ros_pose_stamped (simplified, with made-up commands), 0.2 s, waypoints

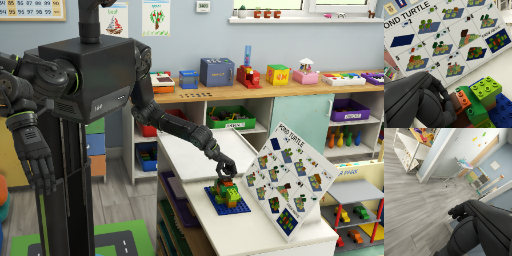R 275 -443 420, 0 0 -100, 92 -39 0, 81, tips 13 -10 103, 18 89 104, 3 90 105, -11 90 102, -24 88 86. L 419 322 80, 18 -18 -97, -73 -69 -1, 0, tips 15 -33 89, 16 -46 90, 5 -37 63, -8 -34 56, -18 -33 50. Base. Camera 926 -1015 910, -41 82 -40, 88 47 5
right_pose: {position: {x: 0.2752, y: -0.4425, z: 0.4201}, orientation: {x: -0.833, y: -0.553, z: 0.001, w: 0.001}}
right_gripper: {position: 0.0806}
right_thumb: {thumb_x: 0.0126, thumb_y: -0.0104, thumb_z: 0.1033}
right_index: {index_x: 0.0177, index_y: 0.0890, index_z: 0.1043}
right_middle: {middle_x: 0.0033, middle_y: 0.0896, middle_z: 0.1053}
right_ring: {ring_x: -0.0105, ring_y: 0.0899, ring_z: 0.1022}
right_little: {little_x: -0.0236, little_y: 0.0879, little_z: 0.0857}
left_pose: {position: {x: 0.4194, y: 0.3220, z: 0.0804}, orientation: {x: 0.910, y: -0.393, z: 0.121, w: 0.049}}
left_gripper: {position: 0.0000}
left_thumb: {thumb_x: 0.0149, thumb_y: -0.0326, thumb_z: 0.0890}
left_index: {index_x: 0.0160, index_y: -0.0464, index_z: 0.0904}
left_middle: {middle_x: 0.0052, middle_y: -0.0366, middle_z: 0.0625}
left_ring: {ring_x: -0.0080, ring_y: -0.0335, ring_z: 0.0559}
left_little: {little_x: -0.0180, little_y: -0.0329, little_z: 0.0504}
base: {forward: 0.0000, left: 0.0000, turn_left: 0.000}

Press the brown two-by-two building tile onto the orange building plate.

right_pose: {position: {x: 0.2756, y: -0.4425, z: 0.4201}, orientation: {x: -0.833, y: -0.553, z: 0.002, w: 0.002}}
right_thumb: {thumb_x: 0.0125, thumb_y: -0.0103, thumb_z: 0.1033}
left_pose: {position: {x: 0.4194, y: 0.3220, z: 0.0684}, orientation: {x: 0.908, y: -0.397, z: 0.121, w: 0.046}}
left_thumb: {thumb_x: 0.0165, thumb_y: -0.0440, thumb_z: 0.0838}
left_index: {index_x: 0.0182, index_y: -0.0366, index_z: 0.0858}
left_middle: {middle_x: 0.0052, middle_y: -0.0366, middle_z: 0.0595}
left_ring: {ring_x: -0.0080, ring_y: -0.0335, ring_z: 0.0528}
left_little: {little_x: -0.0181, little_y: -0.0329, little_z: 0.0484}
